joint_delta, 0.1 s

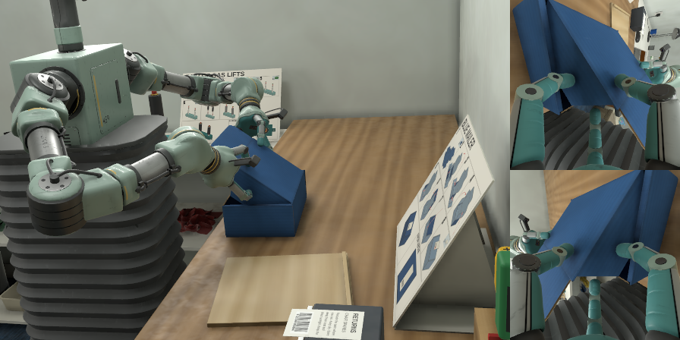R joints 51 58 -60 123 -99 50 -19, 439 -103 141, 20 81 -54, -47 -41 -78, 66, tips 0 -41 147, 36 20 146, -36 20 147. L joints 47 58 -55 122 -99 53 -22, 439 110 141, 21 -82 -54, 46 -41 79, 62, tips 0 39 147, 34 -20 147, -34 -19 147. Torso joints 344. Base. Camera 759 -1398 583, -20 93 -30, 98 18 -9

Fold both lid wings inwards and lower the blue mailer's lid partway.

R629447449383593744384519t500490499i510505500m493504500 L500498499497502501497499t500500499i500501500m500500500 B500500500
